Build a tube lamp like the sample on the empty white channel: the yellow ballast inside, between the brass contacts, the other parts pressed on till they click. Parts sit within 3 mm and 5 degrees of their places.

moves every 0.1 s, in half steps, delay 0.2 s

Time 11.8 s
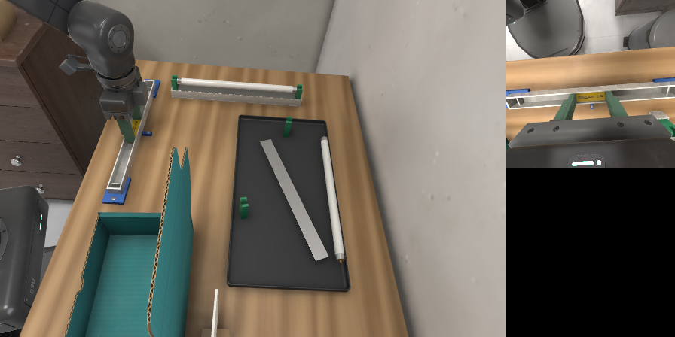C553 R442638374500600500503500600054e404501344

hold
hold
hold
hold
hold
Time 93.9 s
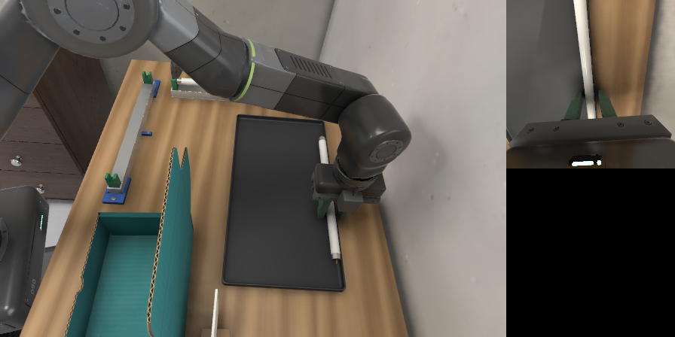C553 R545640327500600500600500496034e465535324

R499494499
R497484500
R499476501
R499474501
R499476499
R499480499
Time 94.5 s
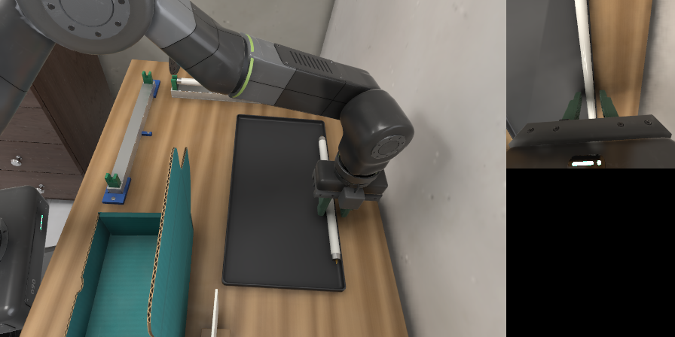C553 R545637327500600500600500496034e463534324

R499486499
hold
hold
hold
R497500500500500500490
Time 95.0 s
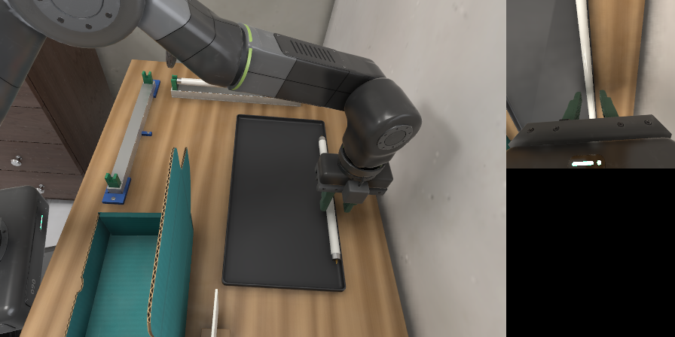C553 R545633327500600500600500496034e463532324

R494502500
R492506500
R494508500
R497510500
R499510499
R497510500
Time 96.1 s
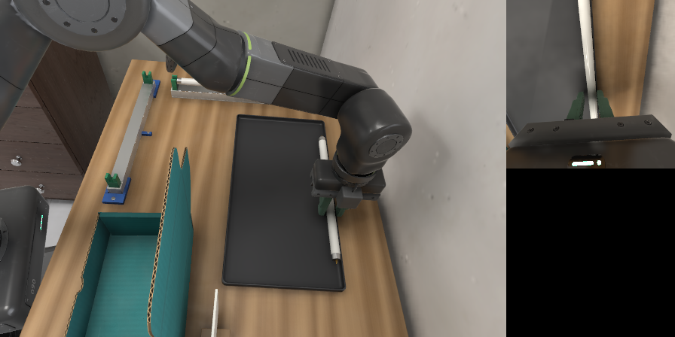C553 R544638327500600500600500496024e463533324

R486498501
R487498499
R489502501
R493504502
R497508500
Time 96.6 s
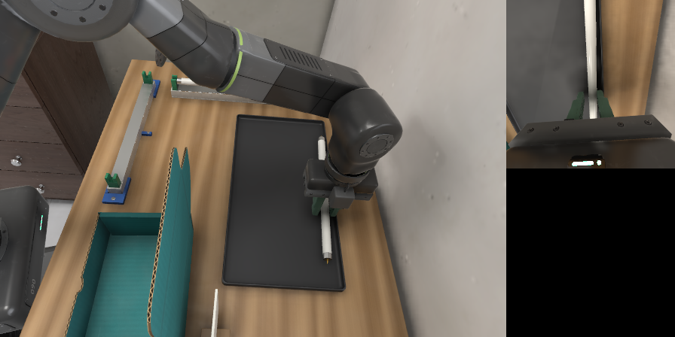C553 R541638327500600500600500496024e461531324

R497512500
R497508500
R497502500
R499498499500500500483
hold
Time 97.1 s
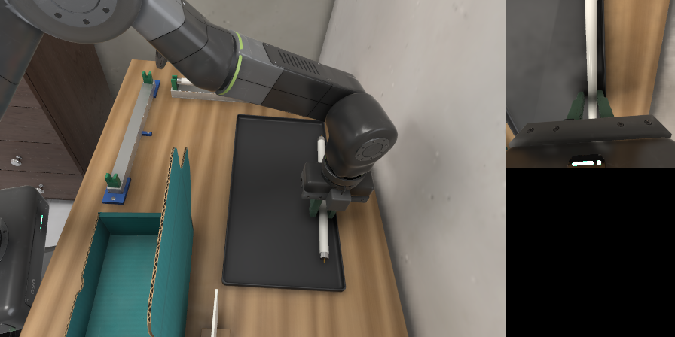C553 R540640327500600500600500496024e462532324

hold
hold
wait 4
R497480500
R496460502
R483446509
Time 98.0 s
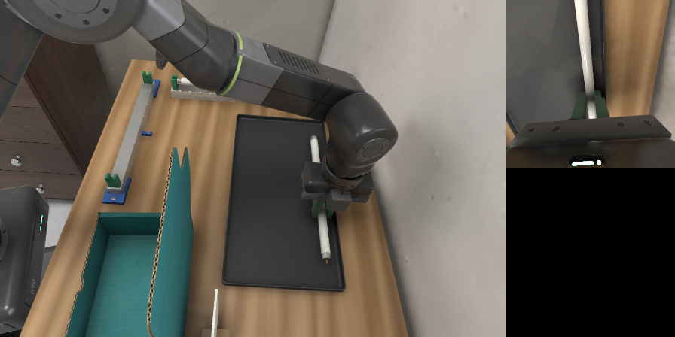C553 R540640327500600500600500496015e461531324

R468444517
R443456530
R423472540
R412480547
R407484548
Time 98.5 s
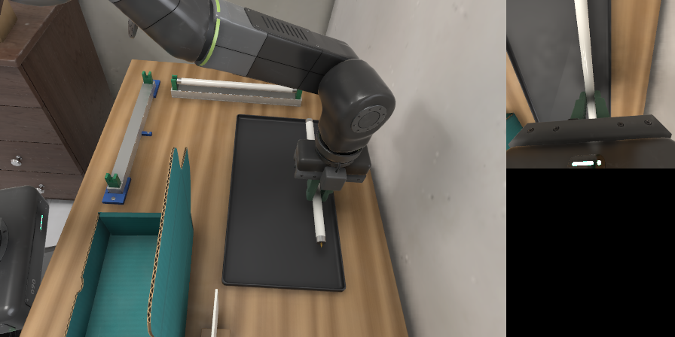C553 R531628332500600500600500496015e450520326

R407486548
R406490547
R406492544
R404496543
R403496541501498501500
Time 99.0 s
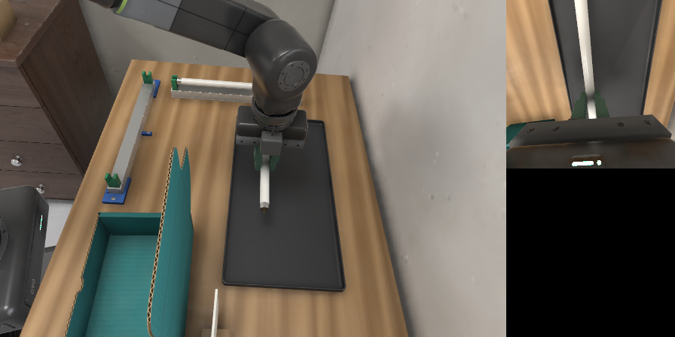C553 R506624345500600500600500496015e433508330

R401496537
R401494532
R399492527
R398490523
R398490520
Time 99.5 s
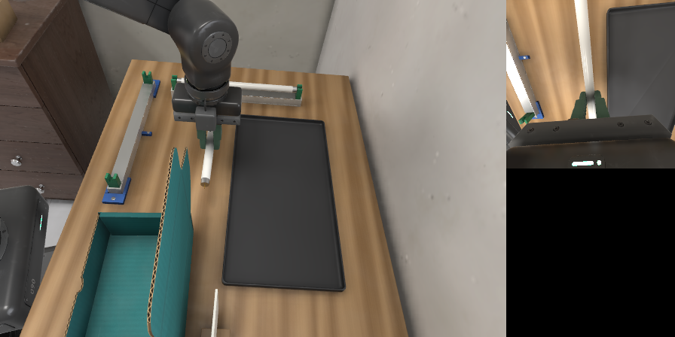C553 R480623355500600500600500497015e415500331

R397490518
R399490516
R404492516
R416494515
R441504511
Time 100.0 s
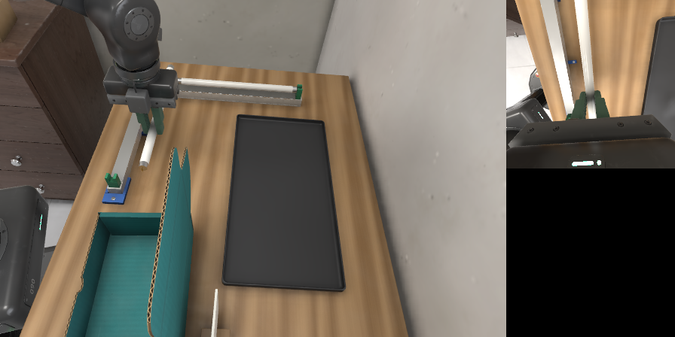C553 R452621360500600500600500497015e398494326

R468516506
R487526502
R497528500
R500518500
hold
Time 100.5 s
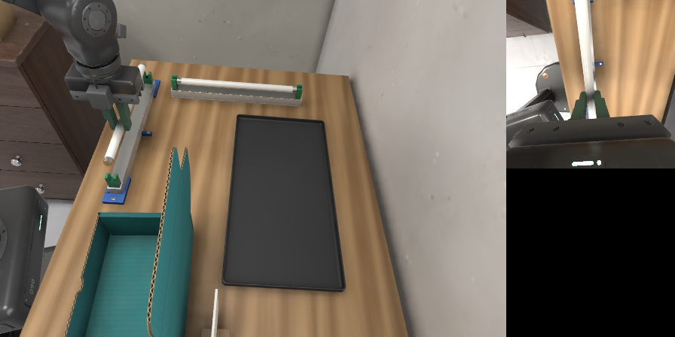C553 R441625362500600500600500497015e396494327

hold
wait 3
R501500499
hold
hold
hold
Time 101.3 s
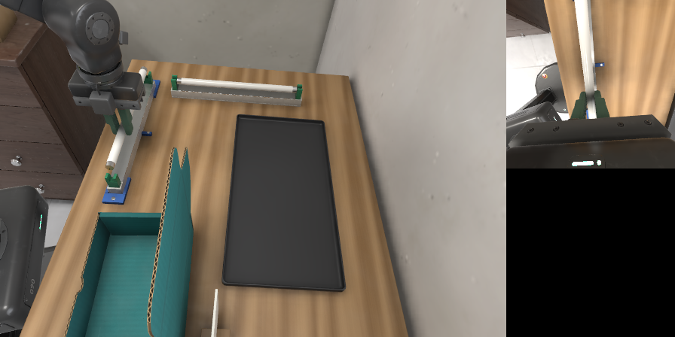C553 R441627362500600500600500497015e397494328

R501502499
R501506499
R500508500
R499510499
R499510499
R500510497
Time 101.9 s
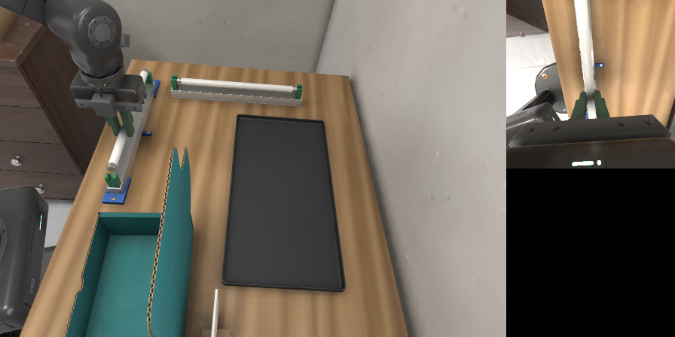C553 R441628362500600500600500497015e398495330

R500510497
R499510499
R499510499
R499510499
R500510500
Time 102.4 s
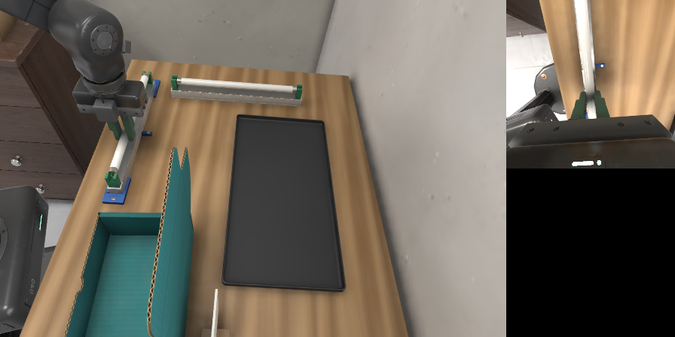C553 R441631362500600500600500497015e400496332

R500510500
hold
hold
R501502499500500500511
R501500499500500500521
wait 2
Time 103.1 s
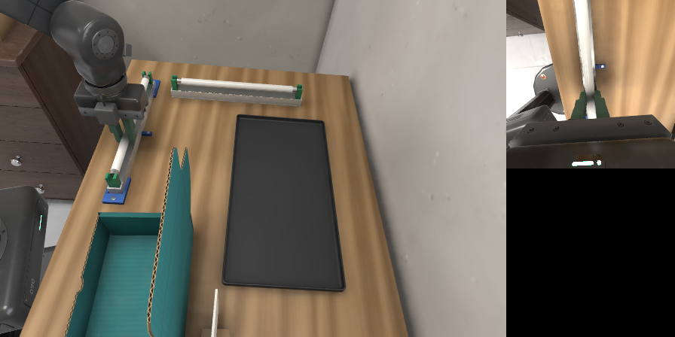C553 R441633362500600500600500497015e400496333

R499498499
R499496499500500500510
R499484499
R500468500
R499444499
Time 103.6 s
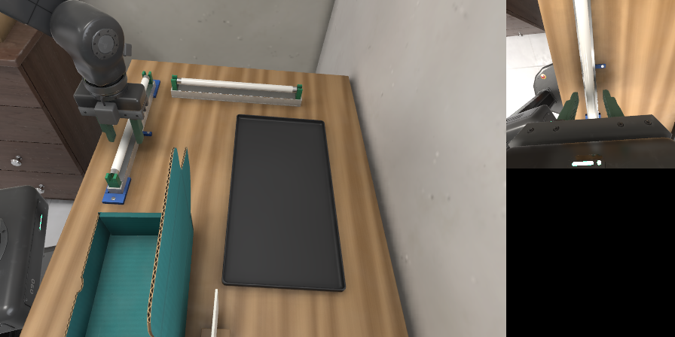C553 R441631362500600500600500497046e400496332

R498426496
R495416493
R493416493
R491426492
R492442490
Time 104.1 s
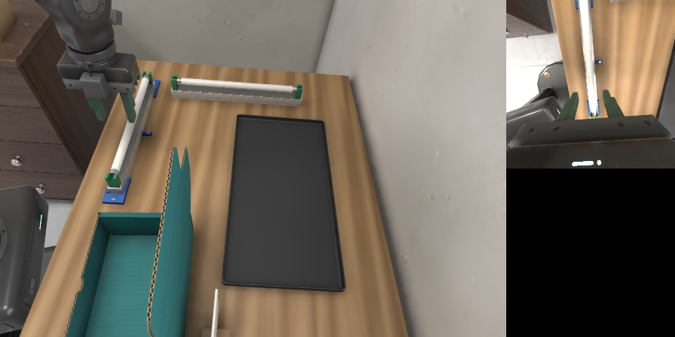C553 R440612361500600500600500497046e388491317

R495462493
R497480497
R499492499
hold
hold
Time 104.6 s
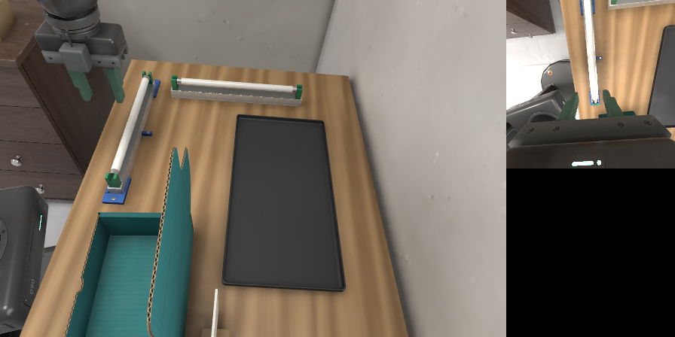C553 R439603360500600500600500497046e383490310

hold
hold
hold
hold
hold
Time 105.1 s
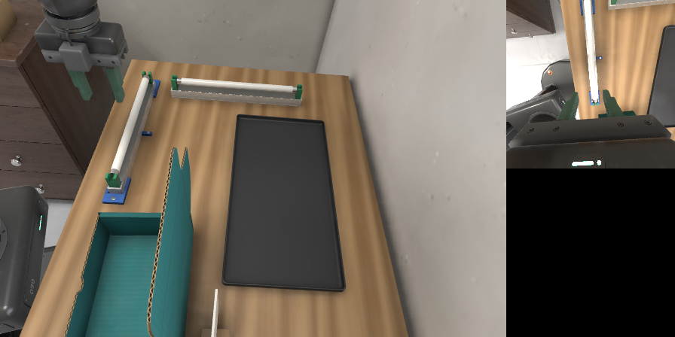C553 R439603360500600500600500497046e383490310

hold
hold
hold
hold
hold
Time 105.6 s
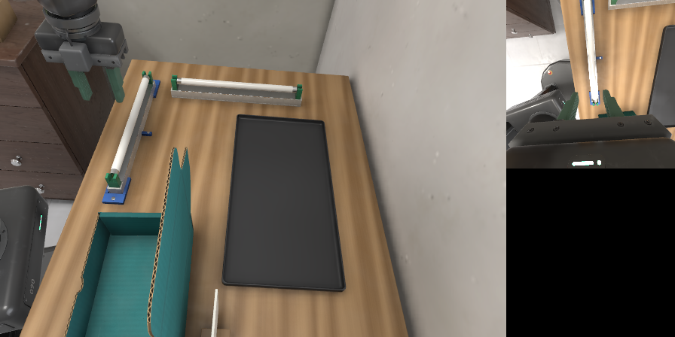C553 R439603360500600500600500497046e383490310

done
